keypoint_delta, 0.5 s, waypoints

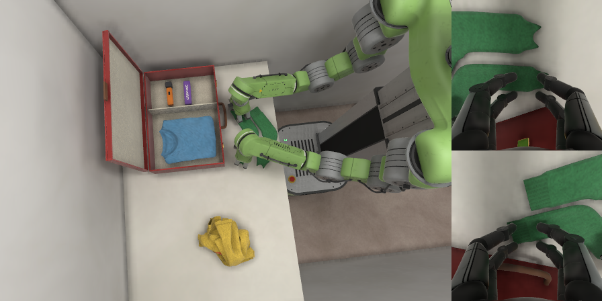R 53 1219 412, 1 100 0, 38 0 -92, 32, tips 18 -24 147, 18 24 147, -18 24 147, -18 -24 147. L 73 1220 217, 1 100 0, -33 0 -94, 32, tips 18 24 147, 18 -24 147, -18 -24 147, -18 24 147. Base. Camera 1257, -1 98 19, 100 1 0

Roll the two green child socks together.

R500521501497500503501500495t500500500i500500500m500500500r500500500 L501521500497500497500500506t500500500i500500500m500500500r500500500 B500500500
